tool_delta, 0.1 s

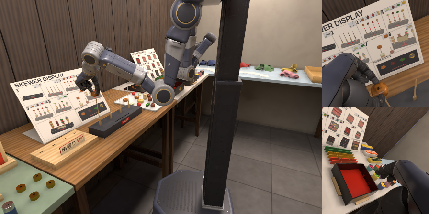R 254 243 1505, -9 94 33, -25 -34 91, 96, tips 15 -12 123, 21 106 124, 4 106 125, -13 107 122, -28 104 102. L -310 284 863, 14 94 30, 87 2 -49, 11, tips 15 -29 124, 15 -65 125, 7 -45 63, -10 -42 56, -22 -42 51. Base. Camera 497, 0 39 92, 100 1 0

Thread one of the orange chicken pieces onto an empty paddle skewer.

R500500500t500500500 L498500506500500500489t501489497i501510498m500500500r500500500l500500500 B500500500
